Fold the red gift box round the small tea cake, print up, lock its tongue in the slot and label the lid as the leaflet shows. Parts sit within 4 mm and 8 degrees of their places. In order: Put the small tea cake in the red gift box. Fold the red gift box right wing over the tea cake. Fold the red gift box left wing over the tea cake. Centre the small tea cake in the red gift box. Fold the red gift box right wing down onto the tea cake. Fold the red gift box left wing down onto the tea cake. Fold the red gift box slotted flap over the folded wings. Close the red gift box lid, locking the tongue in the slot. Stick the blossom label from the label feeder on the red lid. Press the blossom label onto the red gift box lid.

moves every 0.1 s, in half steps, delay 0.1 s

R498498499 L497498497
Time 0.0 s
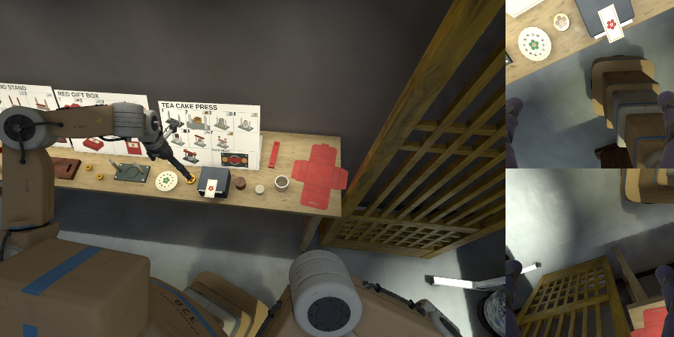C561 R569706254500600500413500550126t500426646i500574647e518613265 L421704371500600500587500450126t500575646i500426647e372620349

hold
R503500497500502497500
R508504497500504494500
R514510496499506492500
R520514496499508489500
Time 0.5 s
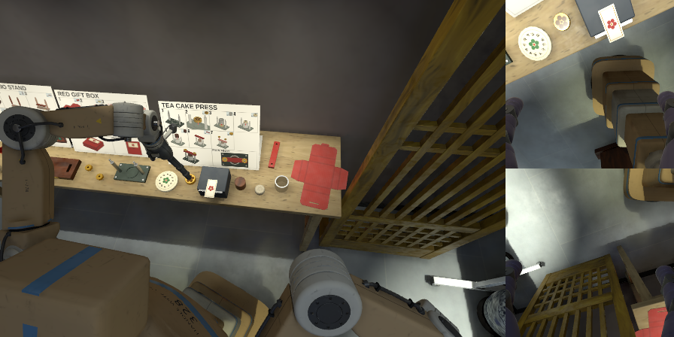C561 R571707254503600500414502552126t500426646i500574647e518614265 L421704370500600500587500450126t500575646i500426647e372620349

R528516495499512486500
R536520492499512483500e509514508
R542524488500514479500e509518511
R547526485499516473500e507524517
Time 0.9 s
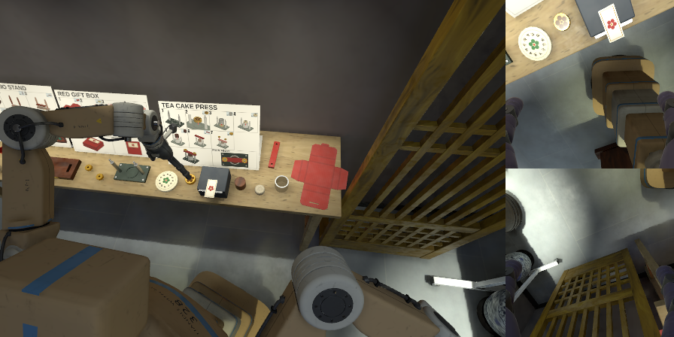C561 R579712253514599498420512559126t500426646i500574647e520617267 L421704370500600500587500450126t500575646i500426647e372620349

R553524482496514470500e506528518
R558522479496514468500e507532519
R562518474497514463500e507536522
R566516472497510458500e508540525
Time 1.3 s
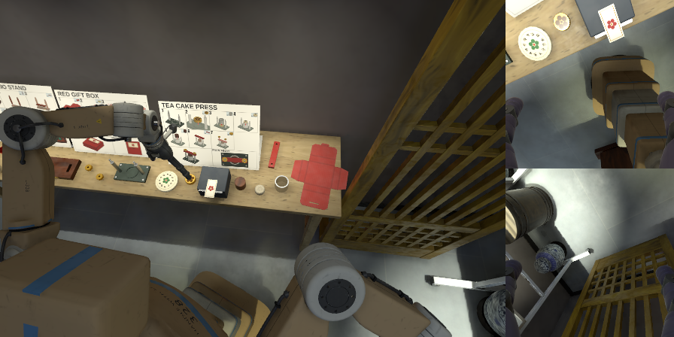C561 R592718249535594493432530567126t500426646i500574647e522623270 L421704370500600500587500450126t500575646i500426647e372621349

R565510471495506456500e506544524
R567504471495504454500e506550524
R566494475495498451500e506554524
R564482484493490447500e503562527
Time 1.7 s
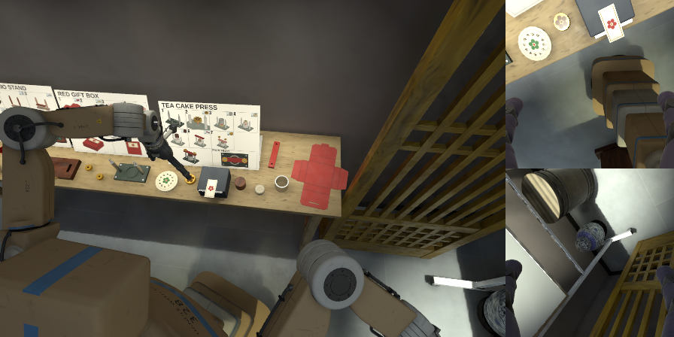C561 R608720243562578488448552568126t500426646i500574647e525632274 L421704370500600500587500450126t500575646i500426647e372621349

R564470500493482444500
R563456522494472442500
R552450553496458444500e489594528 L498498499
R531458590498442451500e483608525
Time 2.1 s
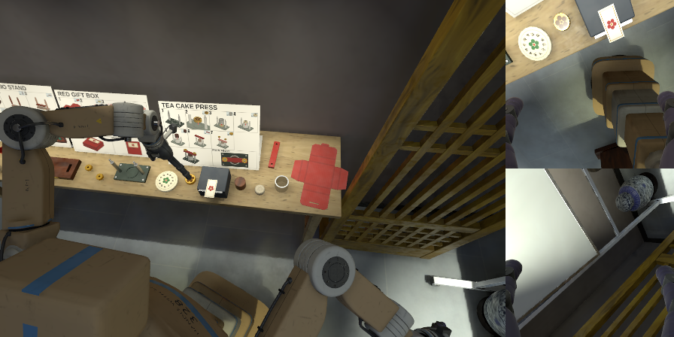C561 R623712245589546498463572558126t500426646i500574647e525645279 L421704370500600500587500450126t500575646i500426647e372620349

R499478626497426461500e480616520
R467500643486414470500e479620509
R453502631458406469500e485616493
R463482601427408453500e502602476
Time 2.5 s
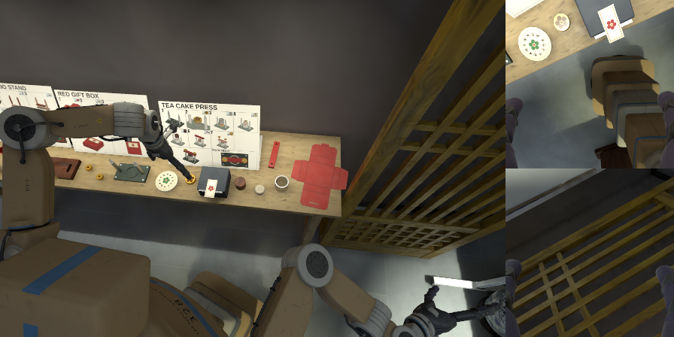C561 R621709274584525547459587527126t500426646i500574647e521669283 L421704371500600500587500450126t500575646i500426647e372620349

R482460569410418436500e519578466
R497452543402428424500
R510444516394434411500
R520440496388438403500
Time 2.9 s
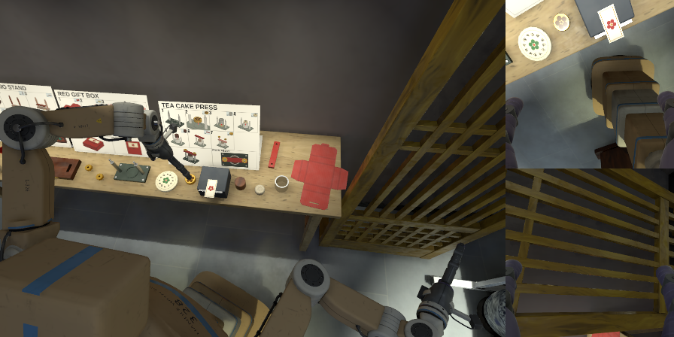C561 R618701288562535570510585448126t500426646i500574647e522689277 L421704370500600500587500450126t500575646i500426647e372620349

R519444490379436401500e554534438
R511460494374432404500e548532435
R499478504376430414500e544524437
R488488526387432429500e539514446
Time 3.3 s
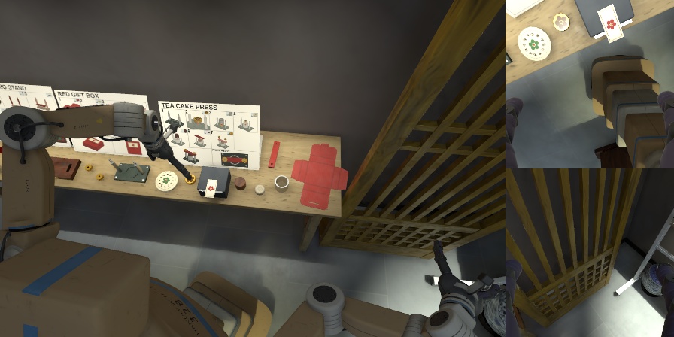C561 R622692287561553558574487434126t500426646i500574647e533697264 L422704370500600500587500450126t500575646i500426647e372620349

R477488557408442447500e530502462
R466490582427450459500e524494476
R460500587442458469500e519488484
R456516581443460472500e516486487
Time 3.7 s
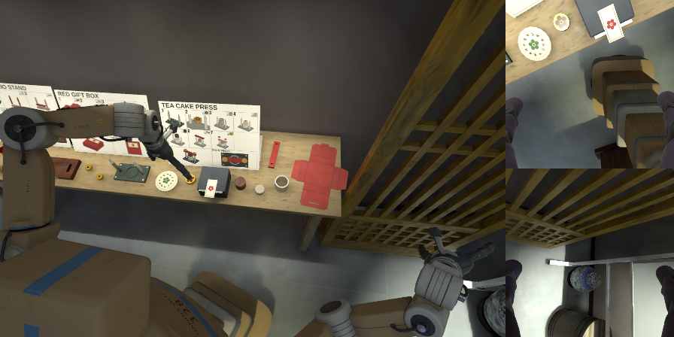C561 R618691298562564545575434490126t500426646i500574647e540698255 L422704370500600500587500450126t500575646i500426647e372621349

R457536568441462476500
R458554551440466477500
R463568534440468477500
R470578516439472479500
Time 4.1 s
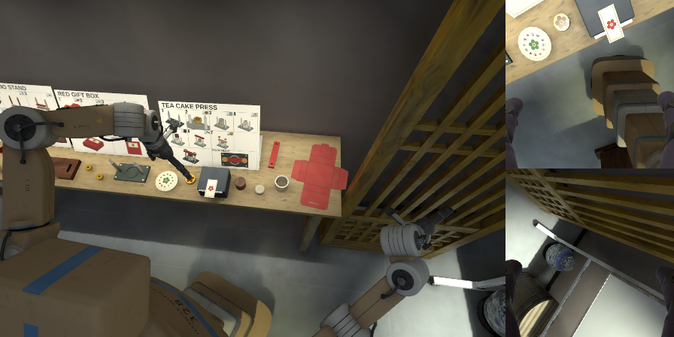C561 R609700313565570531557429542126t500426646i500574647e543696252 L421704371500600500587500450126t500575646i500426647e372620349

R476586498436474482500
R484590478438476483500
R492586464439480485500
R499586449438482486500
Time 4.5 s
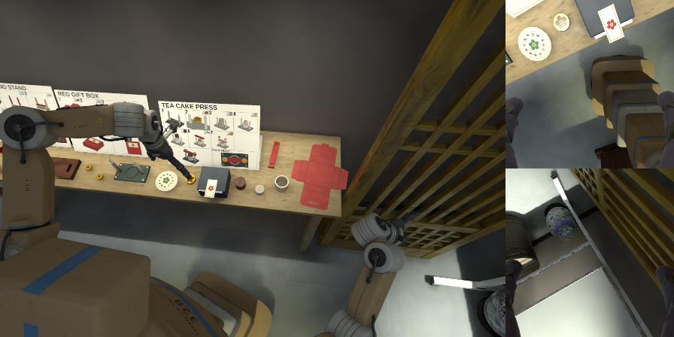C561 R605722311572569507533457584126t500426646i500574647e545696248 L421704371500600500587500450126t500575646i500426647e372620349

R504578440441484486500e509490492
R504564443446486486500e506488500
R499546455451488487500e501490511
R491526477458488485500e495488524
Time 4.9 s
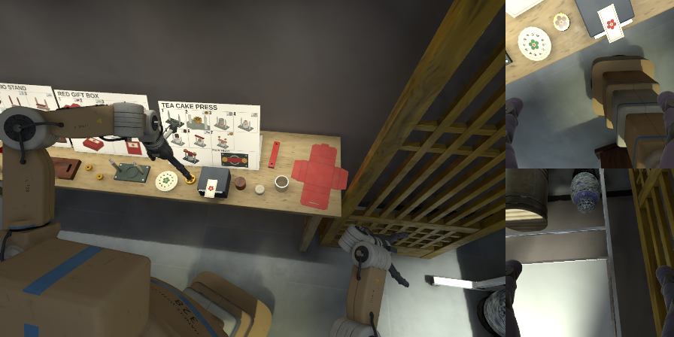C561 R606738299580559488519495598126t500426646i500574647e547695245 L421704370500600500587500450126t500575646i500426647e372620349

R489504498466488481500e491484535
R489488506470488480500e487482539
R493480508474490478500e487482539
R498474506476490476500e487482536
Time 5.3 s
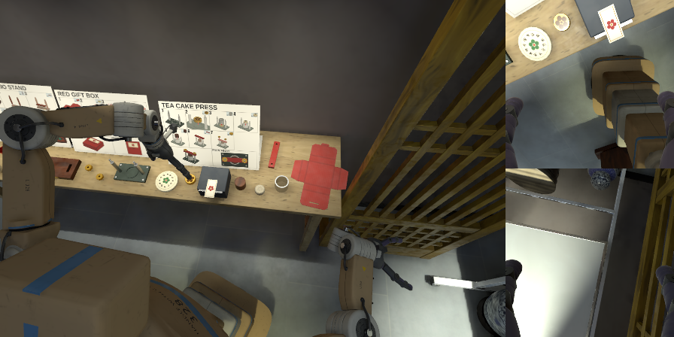C561 R605740298588544482511517598126t500426646i500574647e546693251 L421704371500600500587500450126t500575646i500426647e372620349

R503470500476492476500e489484531
R505472491473492476500e489490525
R507478477471494475500e490496518
R509484465468496475500e492502509
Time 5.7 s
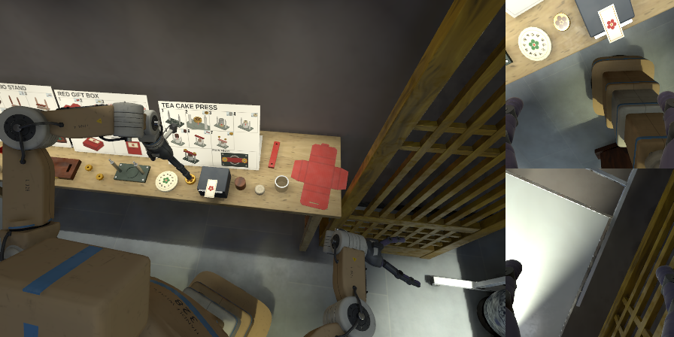C561 R607734299595524482509534594126t500426646i500574647e544690256 L421704371500600500587500450126t500575646i500426647e372620349

R508488460466496478500e495506503
R507492458467496480500e494510500
R503492460469496481500e494512498
R502494464472498484500e494512498
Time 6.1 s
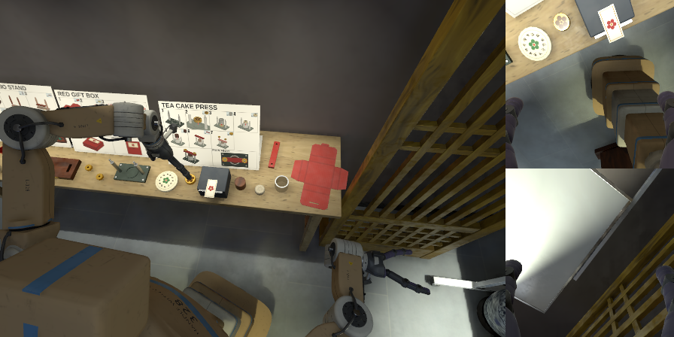C561 R610731290599500483514556581126t500426646i500574647e544691256 L421704370500600500587500450126t500575646i500426647e372620349

R502494470476498488500e496510499
R500494479481498489500
R497494485488498492500
R496494489493500496500
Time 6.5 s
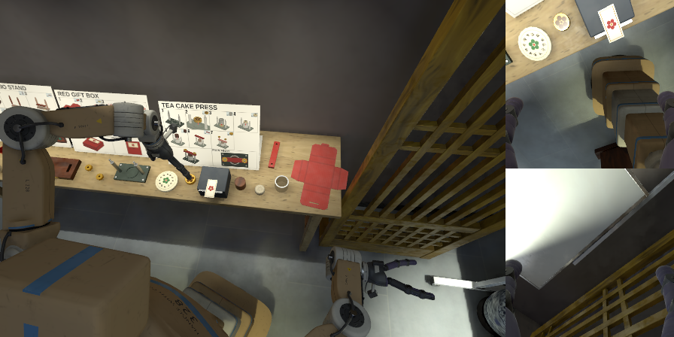C561 R611731285598489486517567572126t500426646i500574647e543694254 L421704370500600500587500450126t500575646i500426647e372620349

hold
hold
R496496499
hold
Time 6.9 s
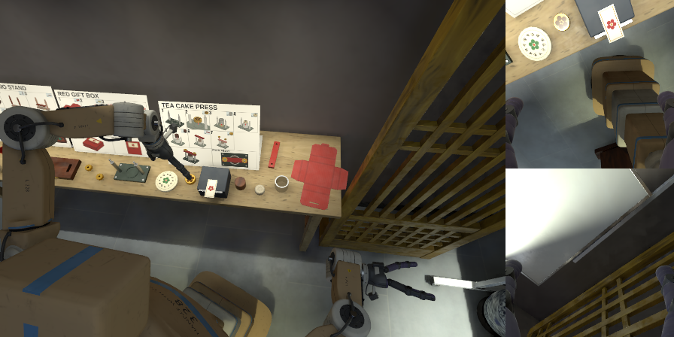C561 R611730284598487486518569569126t500426646i500574647e543694254 L421704371500600500587500450126t500575646i500426647e372620349

hold
R498496499503498503500
R503496505506498508500
R507494514508496515500
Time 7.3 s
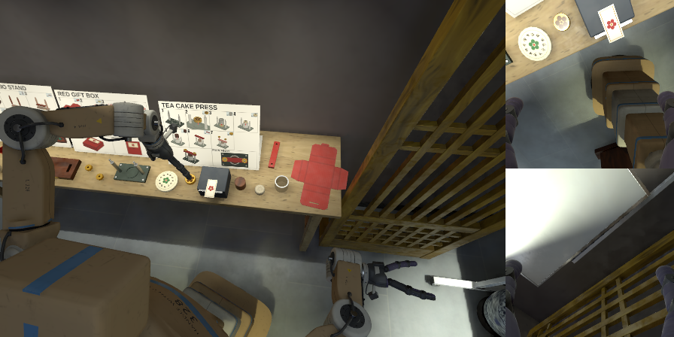C561 R611730285598488487518569570126t500426646i500574647e543694254 L421704371500600500587500450126t500575646i500426647e372620349

R509494523513494525500
R509494529517492533500
R506494536517488538500e525440498
R496494539518486547500e528428495
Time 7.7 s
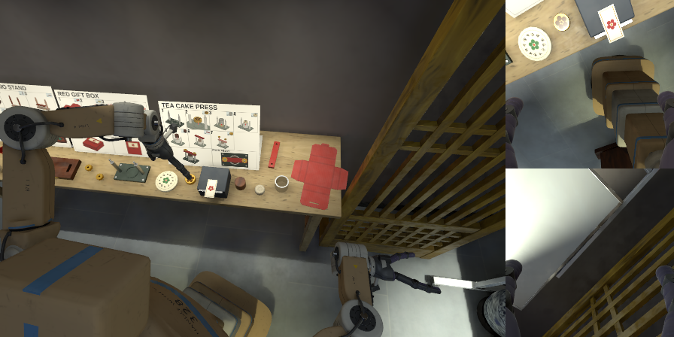C561 R613731290599507491503564577126t500426646i500574647e547687253 L421704371500600500587500450126t500575646i500426647e372620349

R480492536514484554500e529420485
R460490529511482557500e529418475
R442490518507482562500e526420467
R421488503503482566500e524416460
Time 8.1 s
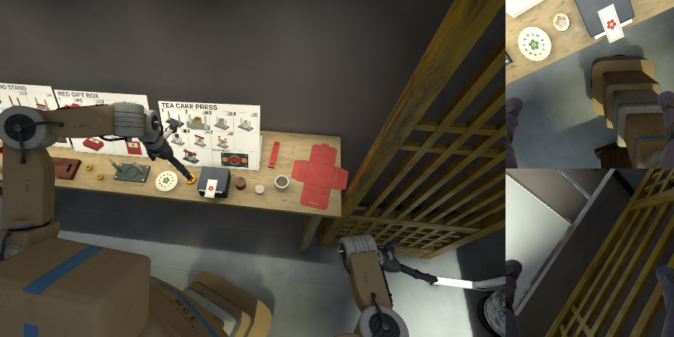C561 R608731299587549507467547582126t500426646i500574647e554671249 L421704371500600500587500450126t500575646i500426647e372620349

R404486486499482565500e518420458
R390486466492484564500e511428454
R381484451488484563500e508442451
R378482440486484559500e503448450
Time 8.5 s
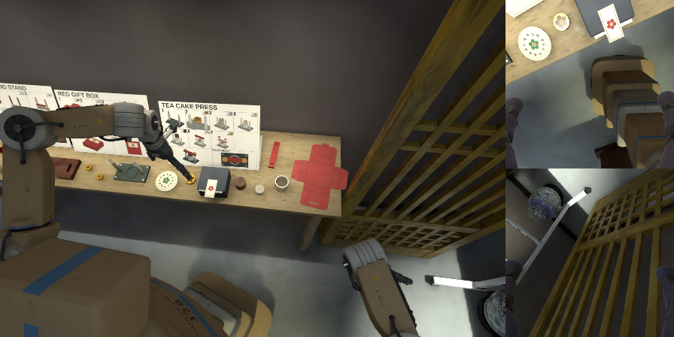C561 R585730295553583515439526575126t500426646i500574647e558653238 L421704370500600500587500450126t500575646i500426647e372620349

R381480429483486554500e501456453
R390478426482488548500e498466459
R403478429482490542500e497476466
R419478438483492535500e497482473
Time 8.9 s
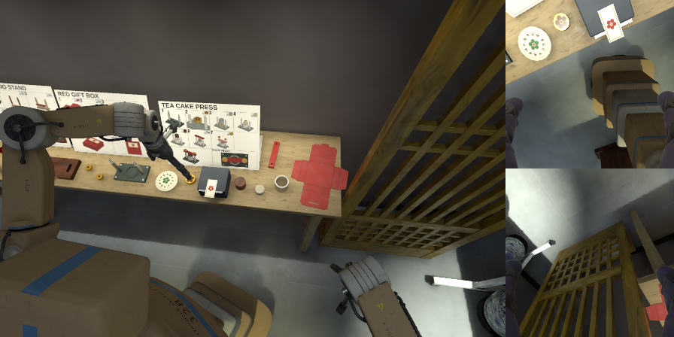C561 R559726280518598509425508566126t500426646i500574647e559644226 L421704370500600500587500450126t500575646i500426647e372620349

R435482449486494528500e496486483
R456486465490496518500e498490490
R477492483495496509500
hold
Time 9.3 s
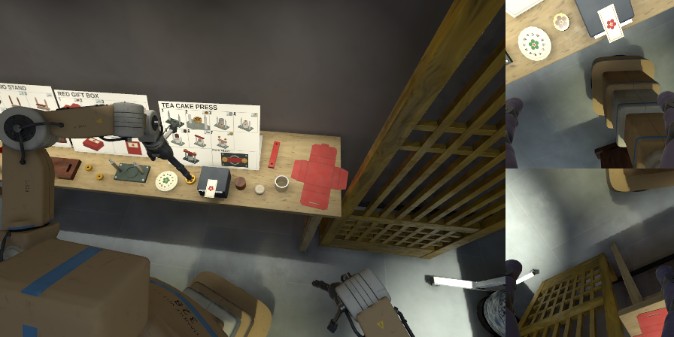C561 R547724270501600501421501562126t500426646i500574647e558640220 L421704370500600500587500450126t500575646i500426647e372620349

R497496500499500502500
hold
hold
hold
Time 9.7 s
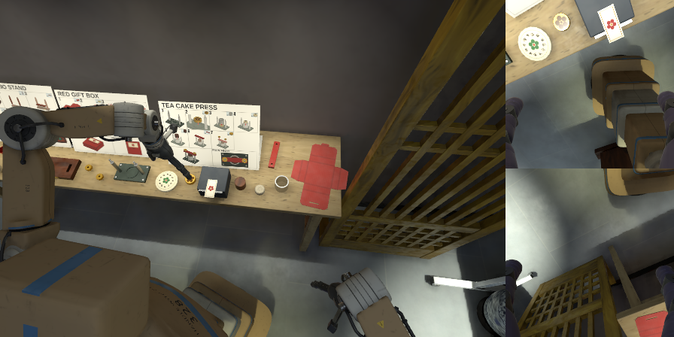C561 R547723270500600500421500562126t500426646i500574647e558640220 L422704370500600500587500450126t500575646i500426647e372620349

hold
R497496497
R497494497
R496494499
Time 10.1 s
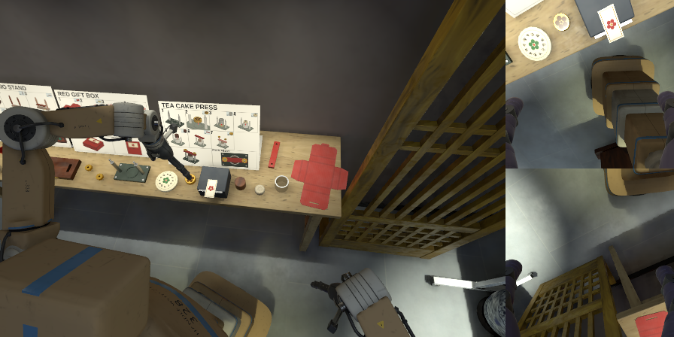C561 R547723269500600500421500561126t500426646i500574647e558640220 L422704370500600500587500450126t500575646i500426647e372620349

hold
hold
hold
B503501502
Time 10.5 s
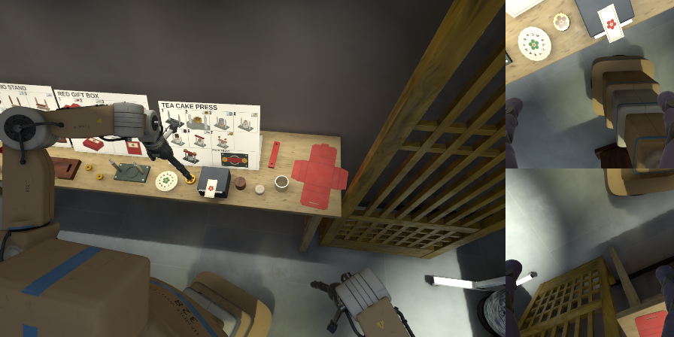C561 R547723270500600500421500561126t500426646i500574647e558640220 L421704370500600500587500450126t500575646i500426647e372620349

B508503507
B514506514
R497498503 B520509520
B526511525
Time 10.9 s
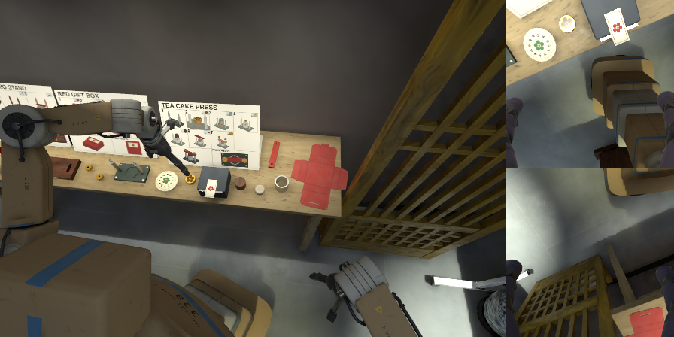C561 R547723278500600500419500559126t500426646i500574647e559640227 L418704375500600500588500453126t500575646i500426647e371621351

B530513529
B534515533
B537516536
B540517539
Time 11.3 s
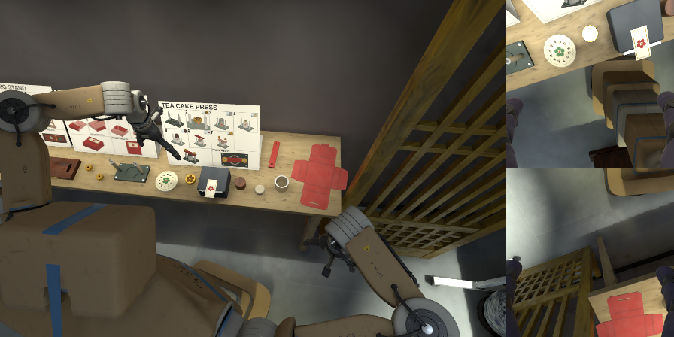C561 R545723305500600500414500551126t500426646i500574647e562640253 L408704389500600500592500461126t500575646i500426647e363621360

B542518540
B542518540
B541518539
B538516536
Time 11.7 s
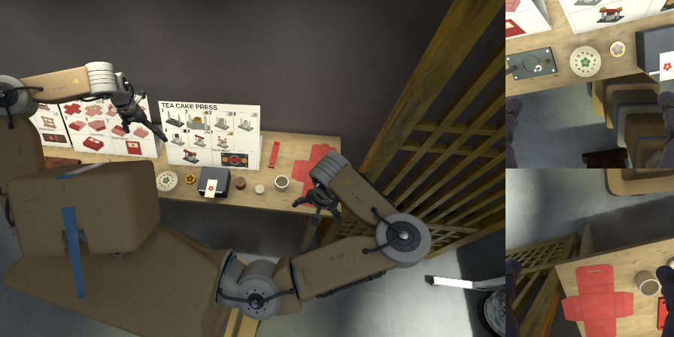C561 R539723339500600500409500540126t500426646i500574647e562640289 L393704406500600500596500473126t500575646i500426647e352620372

B536516535
B532514531
B527512527
B521509521
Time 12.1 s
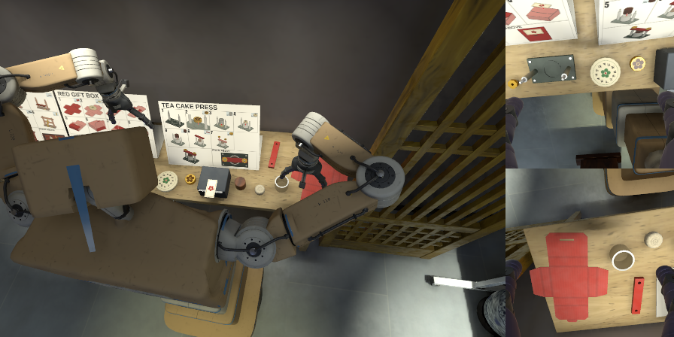C561 R531723366500600500405500531126t500426646i500574647e559640320 L379704418500600500598500483126t500575646i500426647e340620380

B516506515
B510504509
hold
hold
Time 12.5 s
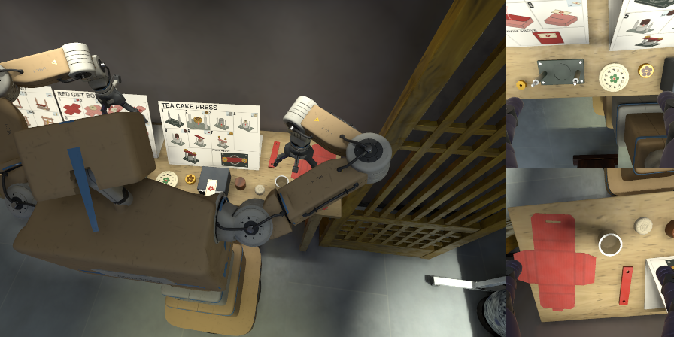C561 R527723376500600500404500527126t500426646i500574647e557640334 L373704423500600500599500487126t500575646i500426647e335620383

hold
R498504499e499518510 L498504499
R499518502e502538510 L499520502e501534511
R497532500e502546507 L497534500e495556515
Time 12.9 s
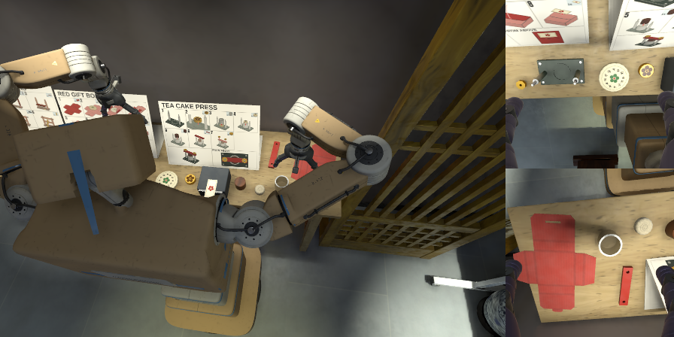C561 R527724376500600500404500527126t500426646i500574647e557642335 L373705422500600500599500486126t500575646i500426647e335621384

R498544499e500546506 L497546497e495564515
R498546496e500544506 L498548496e497562513
R498538496e498540506 L498538496e499552510
R497534497e498536506 L497534497e502548507
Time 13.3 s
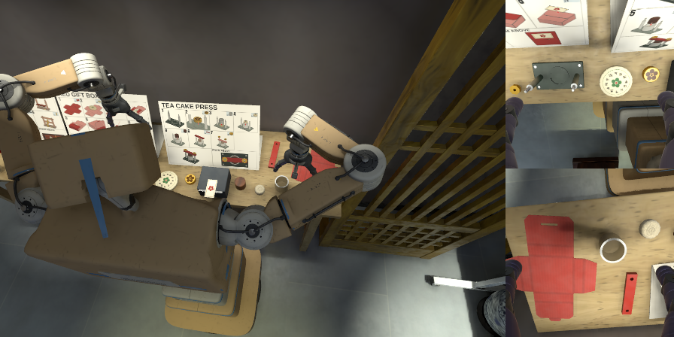C561 R527734376500600500404500527126t500426646i500574647e557652335 L373715422500600500599500486126t500575646i500426647e333633386

R497534497e498538506 L498536499e501552508
R498534499e498538506 L498536499e502554510
R498534499e499538504 L497534497e502550507
R498522499e497532503 L498524496e504536501
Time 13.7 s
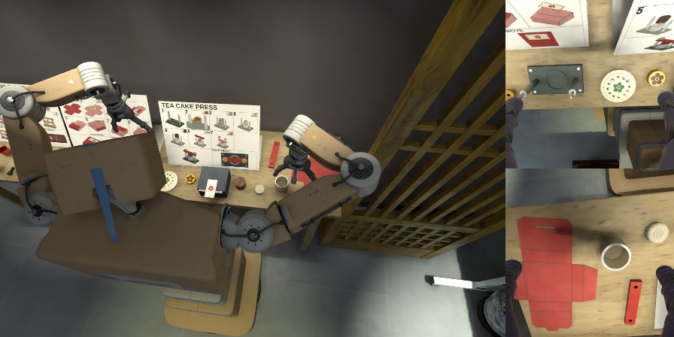C561 R527743376500600500404500527126t500426646i500574647e557661335 L373723422500600500599500487126t500575646i500426647e333645388

R497508497e497518503 Le506518500
hold
hold
hold
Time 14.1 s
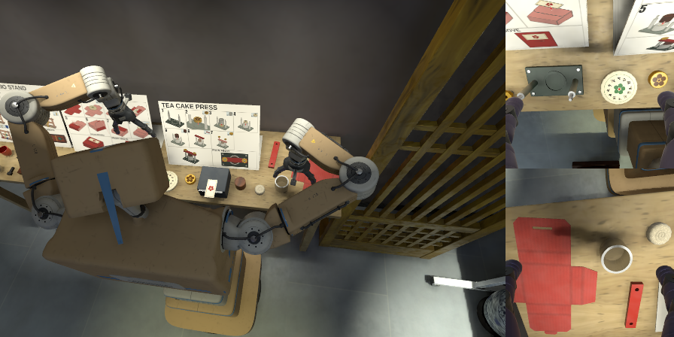C561 R527745376500600500404500527126t500426646i500574647e557665335 L373725422500600500599500486126t500575646i500426647e333649388

hold
hold
hold
hold
